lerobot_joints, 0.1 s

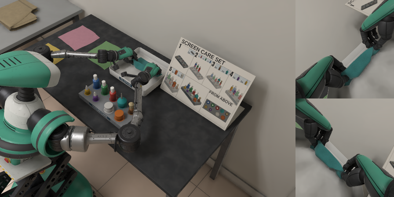R joints 111 58 -86 96 44 -35 45, 763 -220 30, 50 7 -86, 83 24 51, 0, tips 16 45 122, 21 59 125, 4 55 124, -12 53 122, -28 55 109. L joints 111 15 -85 75 30 -47 61, 779 -74 31, 50 -14 -86, -80 31 -51, 0, tips 15 -41 124, 21 -54 125, 4 -49 125, -13 -47 122, -28 -49 110. Torso joints 59. Base. Camera -159 -912 1124, 52 41 -75, 62 -78 1
{"right_j1.pos": 111.1, "right_j2.pos": 57.8, "right_j3.pos": -85.7, "right_j4.pos": 96.0, "right_j5.pos": 44.4, "right_j6.pos": -34.9, "right_j7.pos": 45.4, "right_grip.pos": 0, "right_thumb_x.pos": 16.0, "right_thumb_y.pos": 45.1, "right_thumb_z.pos": 121.6, "right_index_x.pos": 20.7, "right_index_y.pos": 58.6, "right_index_z.pos": 125.2, "right_middle_x.pos": 3.9, "right_middle_y.pos": 55.1, "right_middle_z.pos": 123.6, "right_ring_x.pos": -12.3, "right_ring_y.pos": 53.0, "right_ring_z.pos": 121.5, "right_little_x.pos": -28.1, "right_little_y.pos": 55.1, "right_little_z.pos": 109.5, "left_j1.pos": 110.9, "left_j2.pos": 15.2, "left_j3.pos": -85.2, "left_j4.pos": 75.4, "left_j5.pos": 30.2, "left_j6.pos": -47.5, "left_j7.pos": 60.6, "left_grip.pos": 0, "left_thumb_x.pos": 15.2, "left_thumb_y.pos": -41.2, "left_thumb_z.pos": 123.6, "left_index_x.pos": 20.6, "left_index_y.pos": -53.6, "left_index_z.pos": 125.2, "left_middle_x.pos": 4.2, "left_middle_y.pos": -49.1, "left_middle_z.pos": 125.3, "left_ring_x.pos": -12.6, "left_ring_y.pos": -46.6, "left_ring_z.pos": 121.9, "left_little_x.pos": -27.7, "left_little_y.pos": -49.5, "left_little_z.pos": 109.6, "t1.pos": 59.4, "forward.pos": 0.0, "left.pos": 0.0, "turn_left.pos": 0.0}

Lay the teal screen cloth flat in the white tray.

{"right_j1.pos": 111.0, "right_j2.pos": 58.3, "right_j3.pos": -85.5, "right_j4.pos": 97.0, "right_j5.pos": 44.1, "right_j6.pos": -35.3, "right_j7.pos": 45.8, "right_grip.pos": 0, "right_thumb_x.pos": 16.9, "right_thumb_y.pos": 57.2, "right_thumb_z.pos": 116.6, "right_index_x.pos": 20.8, "right_index_y.pos": 47.4, "right_index_z.pos": 121.0, "right_middle_x.pos": 4.2, "right_middle_y.pos": 52.4, "right_middle_z.pos": 122.3, "right_ring_x.pos": -12.3, "right_ring_y.pos": 53.0, "right_ring_z.pos": 121.5, "right_little_x.pos": -28.0, "right_little_y.pos": 55.1, "right_little_z.pos": 109.5, "left_j1.pos": 110.8, "left_j2.pos": 15.7, "left_j3.pos": -85.1, "left_j4.pos": 76.6, "left_j5.pos": 29.8, "left_j6.pos": -48.2, "left_j7.pos": 61.0, "left_grip.pos": 0, "left_thumb_x.pos": 17.4, "left_thumb_y.pos": -60.6, "left_thumb_z.pos": 115.3, "left_index_x.pos": 19.8, "left_index_y.pos": -42.1, "left_index_z.pos": 120.3, "left_middle_x.pos": 4.6, "left_middle_y.pos": -43.8, "left_middle_z.pos": 122.6, "left_ring_x.pos": -12.6, "left_ring_y.pos": -46.6, "left_ring_z.pos": 121.9, "left_little_x.pos": -27.6, "left_little_y.pos": -49.4, "left_little_z.pos": 109.6, "t1.pos": 59.4, "forward.pos": 0.0, "left.pos": -0.1, "turn_left.pos": 0.0}
